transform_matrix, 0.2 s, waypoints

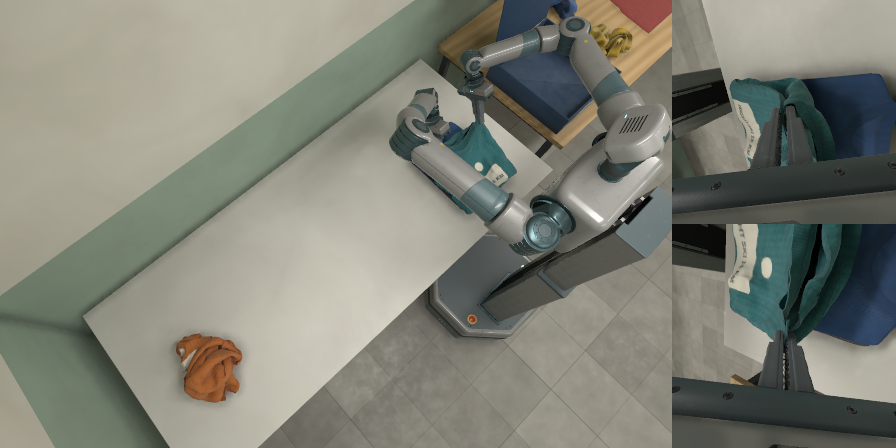R 501 -190 974, -51 1 -86, 86 0 -51, 3. L 501 49 974, -51 0 -86, 86 0 -51, 8. Base. Camera 158 892 2425, 26 -23 -94, -67 -74 -1
right matrix: 0.001 0.859 -0.513 0.501 1.000 0.002 0.007 -0.190 0.007 -0.513 -0.859 0.974; gripper: 0.003
left matrix: -0.004 0.863 -0.506 0.501 1.000 0.002 -0.005 0.049 -0.003 -0.506 -0.863 0.974; gripper: 0.008
base: 0.000 0.000 0.000

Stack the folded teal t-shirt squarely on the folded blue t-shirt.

right matrix: -0.008 0.849 -0.528 0.525 1.000 0.008 -0.002 -0.190 0.003 -0.528 -0.850 0.950; gripper: 0.000
left matrix: -0.004 0.850 -0.527 0.525 1.000 0.003 -0.003 0.048 -0.001 -0.527 -0.850 0.950; gripper: 0.004
